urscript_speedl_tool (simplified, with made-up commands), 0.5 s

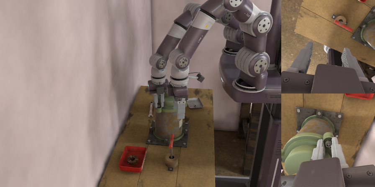R 54 759 1260, 0 100 1, -99 0 -13, 18. L 124 653 1024, 1 100 0, -9 0 100, 66. Base. Camera 1728, -2 48 87, 100 5 0

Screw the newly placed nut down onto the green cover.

right: speedl(in_tool([0.000, 0.000, 0.002, 0.01, 0.01, -2.03]), a=5)
right: rq_move(205)
left: speedl(in_tool([0.000, 0.000, 0.000, 0.00, 0.00, 0.00]), a=5)
left: rq_move(76)
set_base([0.000, 0.000, 0.000])
